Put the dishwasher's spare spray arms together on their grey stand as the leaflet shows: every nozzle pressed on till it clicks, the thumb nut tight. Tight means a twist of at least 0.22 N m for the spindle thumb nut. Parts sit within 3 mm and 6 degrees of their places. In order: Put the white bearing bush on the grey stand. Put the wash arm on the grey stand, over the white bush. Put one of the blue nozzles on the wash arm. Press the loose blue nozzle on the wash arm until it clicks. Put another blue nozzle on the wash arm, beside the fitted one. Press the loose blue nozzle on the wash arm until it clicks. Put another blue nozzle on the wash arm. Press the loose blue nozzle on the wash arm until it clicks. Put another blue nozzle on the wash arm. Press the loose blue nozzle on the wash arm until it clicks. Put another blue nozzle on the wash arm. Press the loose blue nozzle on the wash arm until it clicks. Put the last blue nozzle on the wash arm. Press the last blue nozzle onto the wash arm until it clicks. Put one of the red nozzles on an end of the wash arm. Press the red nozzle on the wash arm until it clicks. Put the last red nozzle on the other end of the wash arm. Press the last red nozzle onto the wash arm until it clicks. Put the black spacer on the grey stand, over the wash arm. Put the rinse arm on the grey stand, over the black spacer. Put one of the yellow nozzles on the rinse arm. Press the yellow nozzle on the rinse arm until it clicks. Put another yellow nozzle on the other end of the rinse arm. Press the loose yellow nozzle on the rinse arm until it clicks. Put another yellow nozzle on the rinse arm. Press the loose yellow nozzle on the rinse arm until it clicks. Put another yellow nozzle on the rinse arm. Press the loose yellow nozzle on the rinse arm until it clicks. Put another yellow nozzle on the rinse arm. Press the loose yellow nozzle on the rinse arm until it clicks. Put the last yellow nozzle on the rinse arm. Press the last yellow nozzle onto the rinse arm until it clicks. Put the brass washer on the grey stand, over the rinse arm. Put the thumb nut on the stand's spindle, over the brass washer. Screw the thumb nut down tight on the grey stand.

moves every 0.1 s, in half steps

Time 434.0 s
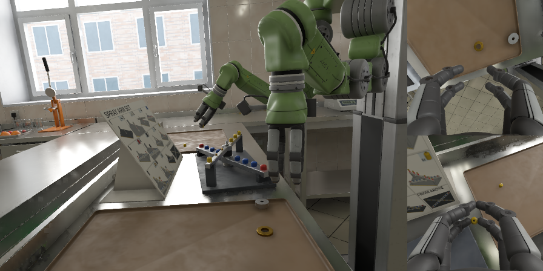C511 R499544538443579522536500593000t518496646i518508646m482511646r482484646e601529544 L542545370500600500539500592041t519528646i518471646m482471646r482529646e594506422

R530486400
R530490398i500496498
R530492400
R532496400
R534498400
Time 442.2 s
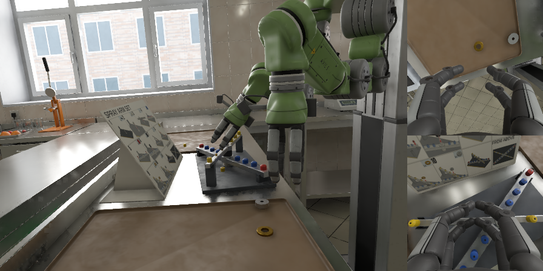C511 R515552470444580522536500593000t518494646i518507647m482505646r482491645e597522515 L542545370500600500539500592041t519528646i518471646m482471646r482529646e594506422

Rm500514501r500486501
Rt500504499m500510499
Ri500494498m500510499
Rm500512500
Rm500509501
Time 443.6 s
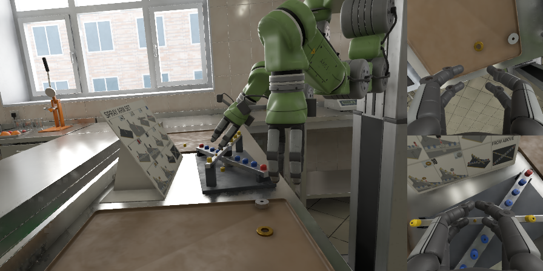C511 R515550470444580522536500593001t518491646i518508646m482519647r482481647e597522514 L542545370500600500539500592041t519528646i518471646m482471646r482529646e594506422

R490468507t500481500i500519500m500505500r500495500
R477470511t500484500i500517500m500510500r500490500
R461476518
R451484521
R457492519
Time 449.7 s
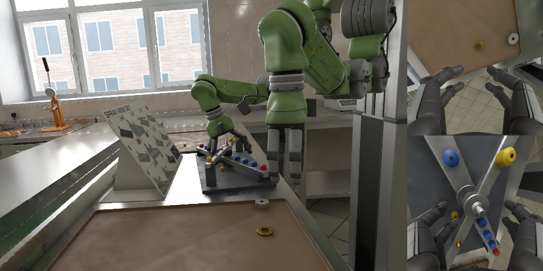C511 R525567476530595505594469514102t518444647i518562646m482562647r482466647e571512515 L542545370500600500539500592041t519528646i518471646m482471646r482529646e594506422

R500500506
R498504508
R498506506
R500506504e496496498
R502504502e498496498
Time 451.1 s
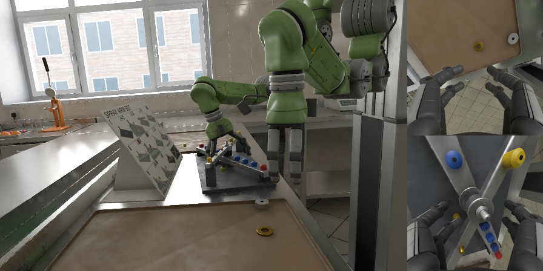C511 R524568476530595504594469514102t518444647i518562646m482562647r482466646e571512515 L542545370500600500539500592041t519528646i518471646m482471646r482529646e594506422

Rr500493500
Rr500493501
Rr500492501
Rr500493502
Rr500494502
Rr500495502
R500502506r500496502
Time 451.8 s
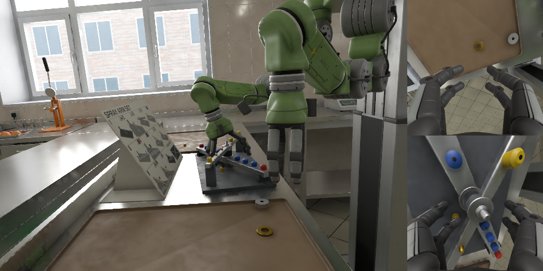C511 R524568476530595504594470514102t518444647i518562646m482562647r482465647e571512515 L542545370500600500539500592041t519528646i518471646m482471646r482529646e594506422

R496502506
R490502509r500496501
R489502511r500495500
R487502511r500494499
R487502511r500493498
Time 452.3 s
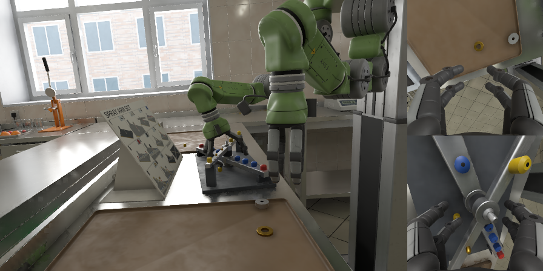C511 R521568477530595504594469514102t518444647i518562646m482562647r482467647e568510515 L542545370500600500539500592041t519528646i518471646m482471646r482529646e594506422

R485500511r500491498
R486500509r500491499
R488500507r500493501
R492500506r500497503
R494500506r500503503
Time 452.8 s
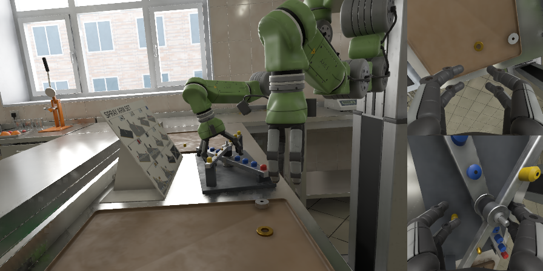C511 R517568478530595504594469514102t518444647i518562646m482562647r482463645e565508515 L542545370500600500539500592041t519528646i518471646m482471646r482529646e594506422

R496500506r500507503
R500498506r500506503
R502492504
R504486504r500499501
R506484502r500496499
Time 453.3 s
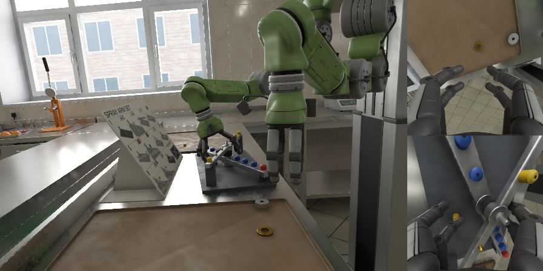C511 R516568479530595504594469514102t518444647i518562646m482562647r482470649e565507515 L542545370500600500539500592041t519528646i518471646m482471646r482529646e594506422

R506490502r500496498
hold
hold
R502494502t500502500i500499500m500499500r500502499
R506478502t500509500i500494500m500494500r500506499
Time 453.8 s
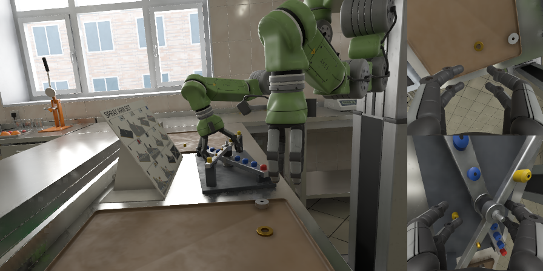C511 R517566479530595505594469514102t518444647i518562646m482562647r482467647e565506515 L542545370500600500539500592041t519528646i518471646m482471646r482529646e594506422

R510460501t500514500i500488500m500488500
R508448502t500512500i500488500m500488500r500505500
R502444502500498500500t500508500i500488500m500488500r500505500
R492452502498486502500t500504500i500488500m500488500r500504500
R482464501496472506500t500504500i500488500m500488500r500504500
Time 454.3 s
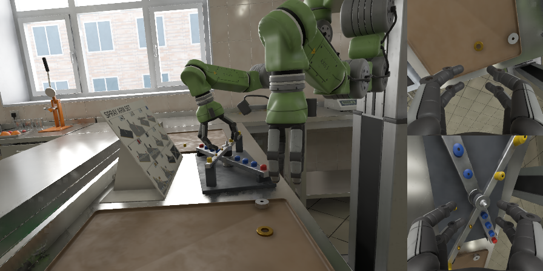C511 R517554479529596505594471518071t518459647i518546646m482546647r482474646e565500515 L542545370500600500539500592041t519528646i518471646m482471646r482529646e594506422

R478476501494466508500t500507500i500488500m500488500
R480482501494466508500t500511500i500488500m500488500
R484486501494466508500t500512500i500488500m500488500
R486488499494466508500t500512500i500488500m500488500
R488492499494466508500t500504499i500495499m500494499r500506499
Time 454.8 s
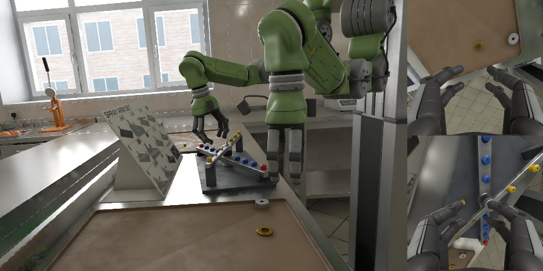C511 R510549478520598508585479549040t518473647i518529647m482529647r482477646e564496513 L542545370500600500539500592041t519528646i518471646m482471646r482529646e594506422

R488494499494466508500t500514496i500480494m500480494r500521493
R488498499494466508500t500502500i500497500m500497500r500499500
R488500499494466508500t500509498i500488497m500488497r500509497
R490502499494466508500t500495502i500506503m500506503r500488504
R492502496492468508500
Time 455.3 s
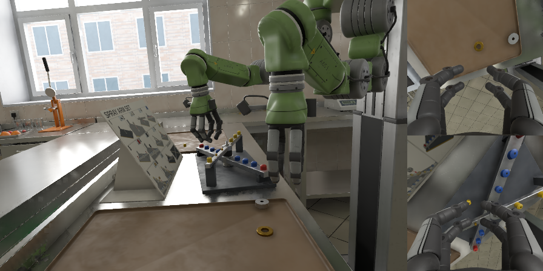C511 R507549477511599508568487572019t518482645i518517644m482517644r482486644e566497513 L542545370500600500539500592041t519528646i518471646m482471646r482529646e594506422

R494506496492468508500
R494510498494466508500i500503501
R494512496494466508500r500499500
R496516496494468506500
R498520496494466508500
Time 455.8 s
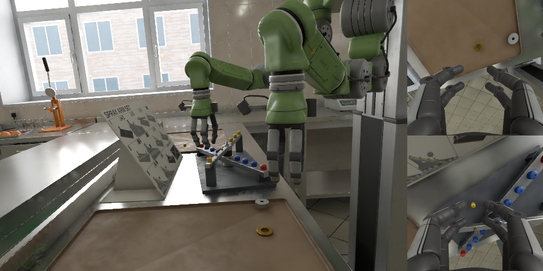C511 R503552475501600504540496592030t518477646i518523647m482523647r482477647e568501514 L542545370500600500539500592041t519528646i518471646m482471646r482529646e594506422

R500526496494468508500
R504538496496482504500
R506548500498494502500
R508546500
R508540500
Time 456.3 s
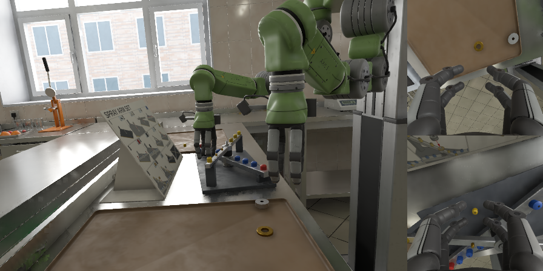C511 R504563474497600501525499597030t518477646i518523647m482523647r482477647e571508515 L542545370500600500539500592041t519528646i518471646m482471646r482529646e594506422

R506532502
R504522502
R504512502
hold
hold
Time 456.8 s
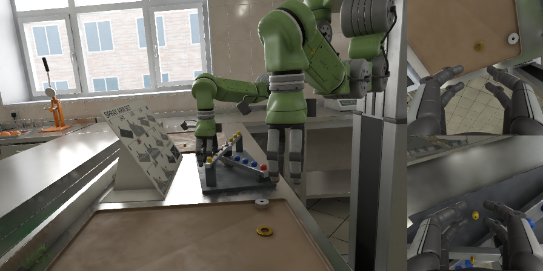C511 R504569474497600501525500597030t518477646i518523647m482523647r482477647e571510515 L542545370500600500539500592041t519528646i518471646m482471646r482529646e594506422

hold
R502508502t500505500i500495500m500495500r500505500
R504518504
R504518504i500495500m500495500r500505500
R502514502t500505500i500495500m500495500r500506500
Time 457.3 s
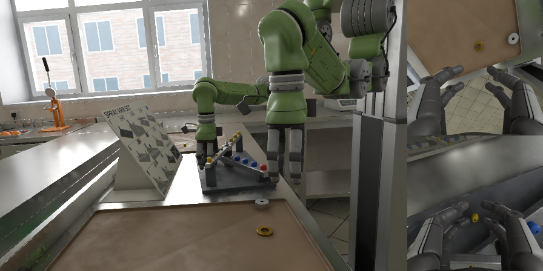C511 R504572474497600501525500597020t518482646i518518647m482518647r482482647e572511515 L542545370500600500539500592041t519528646i518471646m482471646r482529646e594506422

R502510502t500505500i500495500m500495500r500505500
R502506502i500495500m500495500r500506500
R502502502t500505500i500495500m500495500r500506500
Rt500505500i500495500m500499500r500501500
Ri500495500
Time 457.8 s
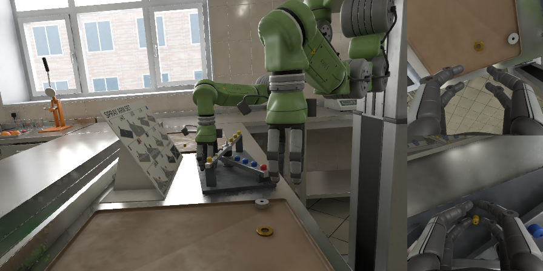C511 R504574474497600501525500597006t518490646i518511647m482515647r482486648e572512515 L542545370500600500539500592041t519528646i518471646m482471646r482529646e594506422

Rt500505500i500495500m500500499r500500499
Rt500505500i500495500
Ri500495499
Rt500501499i500496498m500495498r500506498
Rt500504497i500491495m500489496r500511496
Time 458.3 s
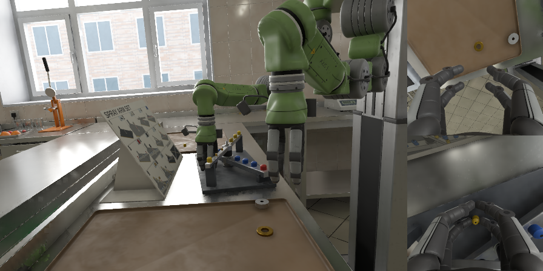C511 R504574474497600501525500597000t518493647i518507646m482515646r482487647e572512515 L542545370500600500539500592041t519528646i518471646m482471646r482529646e594506422

R502496502t500501498i500496497m500494498r500507498
R502488502i500497498
R502476502
R502462502i500497499
R504448502r500506498
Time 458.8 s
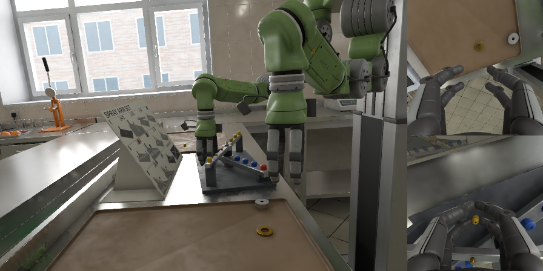C511 R504568474497600501525500597000t518493646i518506645m482514646r482487647e572511515 L542545370500600500539500592041t519528646i518471646m482471646r482529646e594506422

R504436504
R504430502
R506434500
R512442497
R524456493
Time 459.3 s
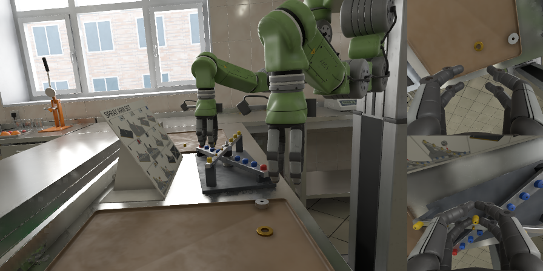C511 R506551473496600501525500597000t518493646i518506646m482514646r482487647e571505515 L542545370500600500539500592041t519528646i518471646m482471646r482529646e594506422

R531468490
R531484490
R527496490
R520500495
R510498499
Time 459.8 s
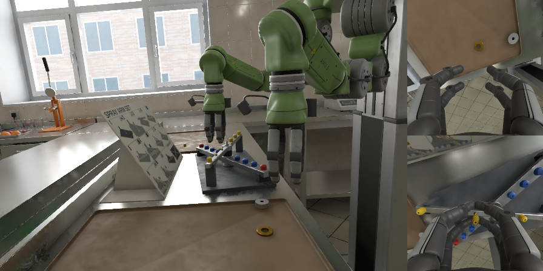C511 R513548470496600501525500597000t518493646i518506646m482514646r482487647e576505514 L542545370500600500539500592041t519528646i518471646m482471646r482529646e594506422

hold
R504500502
hold
hold
R502506502
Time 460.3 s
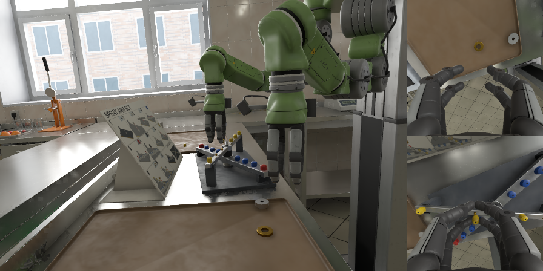C511 R513549470497600501525500597000t518493646i518506646m482514646r482487647e576505514 L542545370500600500539500592041t519528646i518471646m482471646r482529646e594506422

R502514500
R502516502
R502514502
R502512502
R502510502
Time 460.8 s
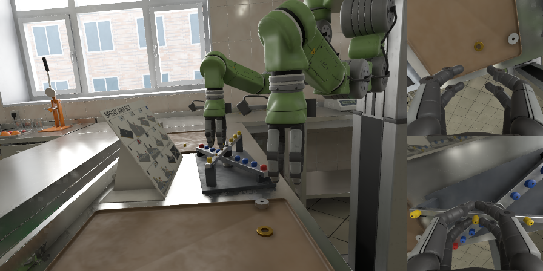C511 R513553470497600501525500597000t518493646i518506646m482514646r482487647e576507514 L542545370500600500539500592041t519528646i518471646m482471646r482529646e594506422

hold
hold
hold
hold
hold
R502500502
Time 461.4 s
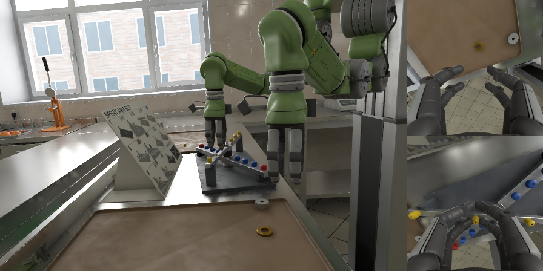C511 R513553470497600501525500597000t518493646i518506646m482514646r482487647e576507514 L542545370500600500539500592041t519528646i518471646m482471646r482529646e594506422

hold
hold
R502500504
Rm500503500r500497500
hold
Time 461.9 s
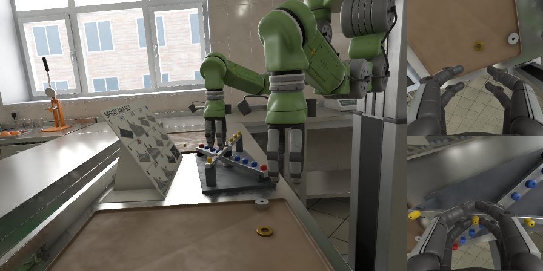C511 R513554470497600501525500597000t518493646i518506646m482515646r482486647e576507514 L542545370500600500539500592041t519528646i518471646m482471646r482529646e594506422

R502500502m500503499
Rm500503499r500497499
Rm500504500r500496500
Rm500506501r500496500
Rr500496500
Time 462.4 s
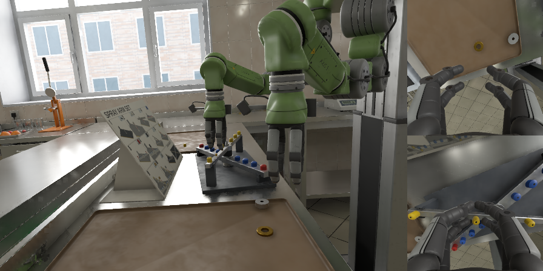C511 R513554470497600501525500597000t518493646i518506646m482521646r482481646e576507514 L542545370500600500539500592041t519528646i518471646m482471646r482529646e594506422

Rr500497500
hold
hold
R502488502500500502500
R504478504502502506500
R506474504505502516500
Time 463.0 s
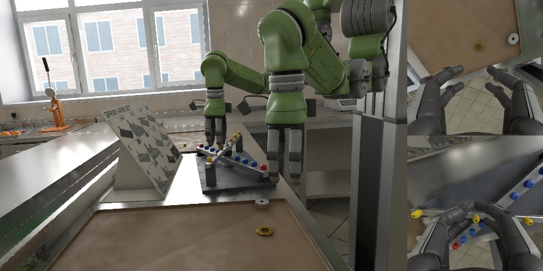C511 R513552470495600502526500597000t518493646i518506646m482523646r482479646e577507514 L542545370500600500539500592041t519528646i518471646m482471646r482529646e594506422

R506476502507504524500
R508480502510506529500
R508488500510504531500
R508492500510504533500
R508494502510506533500
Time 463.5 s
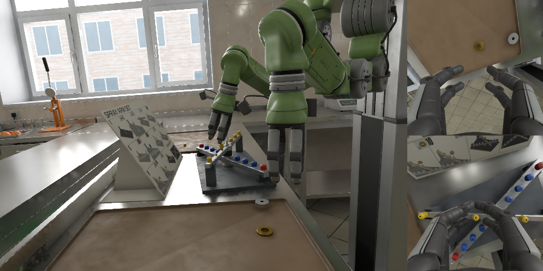C511 R513547470468594510530499595000t518493646i518506646m482523646r482479646e587513514 L542545370500600500539500592041t519528646i518471646m482471646r482529646e594506422

R508496502510506531500
R508498500510506531500
R508498500510504529500
R508496500509504523500
R506498502505502514500
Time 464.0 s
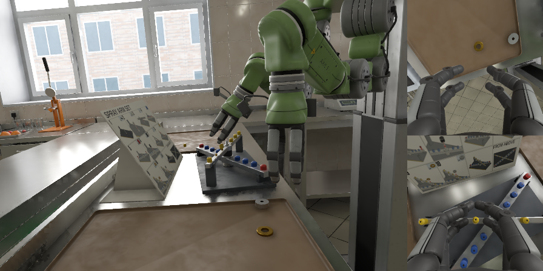C511 R514546470445581520535500594000t518493646i518506646m482523646r482479646e596520514 L542545370500600500539500592041t519528646i518471646m482471646r482529646e594506422

hold
hold
hold
Rt500503501i500498501m500496500r500504500
R500500504
Rm500496500r500504500
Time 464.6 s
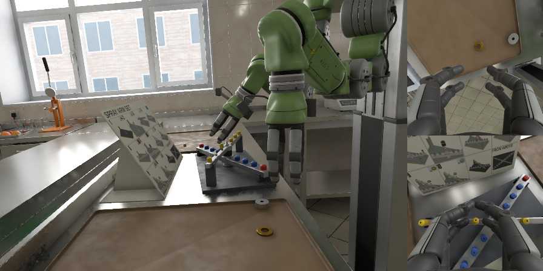C511 R514546470444580521535500594000t518493647i518507647m482520646r482481646e596520514 L542545370500600500539500592041t519528646i518471646m482471646r482529646e594506422

Rm500496500r500504500
R502500502m500496500r500504500
R502502502m500496500r500504500
Rm500496500r500504500
R502500502m500496500r500504500
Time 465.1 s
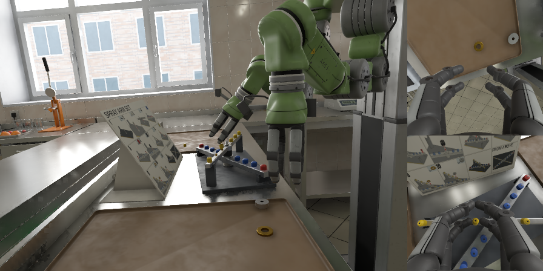C511 R514547470444580521535500594000t518494647i518507648m482515646r482486646e596521514 L542545370500600500539500592041t519528646i518471646m482471646r482529646e594506422

R502500502m500496500r500504500
R502502502m500496500r500505500
R504508502m500496500r500505500
R504512502m500496500r500505500
R504514502m500496500r500505500
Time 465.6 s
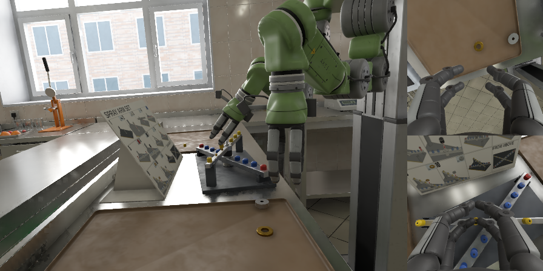C511 R514548470443580521535500594000t518494647i518507648m482510647r482493647e597521514 L542545370500600500539500592041t519528646i518471646m482471646r482529646e594506422

R504516502t500503498i500495498m500498499r500502499
R504518502t500505498i500492497m500494498r500504498
R504522502m500494497
R504522502t500505498
R504524502
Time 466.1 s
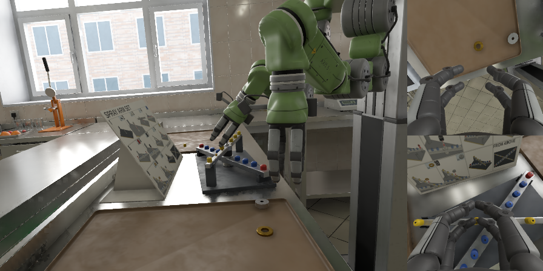C511 R514550470443580520535501594000t518494647i518506647m482512646r482493646e597522515 L542545370500600500539500592041t519528646i518471646m482471646r482529646e594506422

hold
Rt500504498i500494497
hold
hold
R500520506
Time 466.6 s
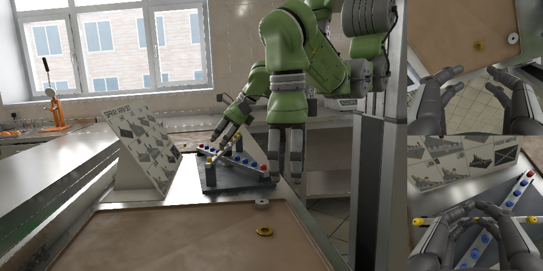C511 R515551470443580520534501594000t518494647i518506647m482511646r482492646e597522515 L542545370500600500539500592041t519528646i518471646m482471646r482529646e594506422

R500524506
Rt500503498i500495497
hold
hold
Ri500495498
R500518506
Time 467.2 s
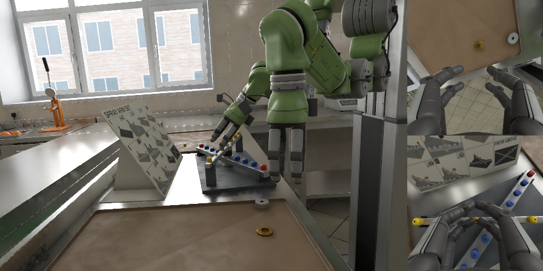C511 R515551470443580520534501594000t518494646i518506646m482511645r482492646e597522515 L542545370500600500539500592041t519528646i518471646m482471646r482529646e594506422

R500500506t500497499i500502499m500499500r500500499
R500478508t500485500i500514500m500509501r500489500
R499456514t500478500i500522500m500516501r500482500
R499440522i500520501m500516501
R497442548
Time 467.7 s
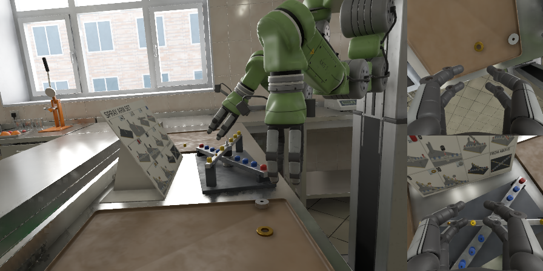C511 R514542473443580520534501594037t518473646i518526647m482524647r482476646e596520515 L542545370500600500539500592041t519528646i518471646m482471646r482529646e594506422

R486452577t500497500i500505500
R474474596i500501500r500498500
R466494602502502500500t500501500
R464508602
R464514598i500499500
